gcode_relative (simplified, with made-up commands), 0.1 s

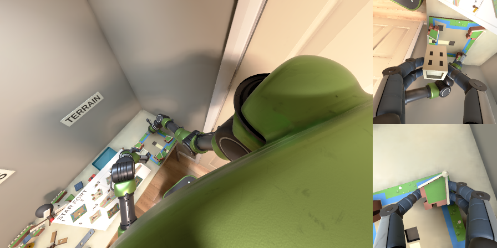R 637 -110 868, 48 7 -87, 15 -99 0, 45, tips 0 -32 145, 12 30 146, -12 30 146. L 397 24 1096, 15 -46 -88, 94 34 -1, 35, tips 0 26 145, 12 -26 146, -12 -26 146. Base. Camera 85 -41 1809, 38 -31 -87, -62 -78 0

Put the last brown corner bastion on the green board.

T1 G91 G1 X-0.2 Y-0.2 Z-2.2 A0.0 B0.0 C0.0 S29.9
T2 G91 G1 X0.0 Y0.0 Z0.0 A0.0 B0.0 C0.0 S20.1
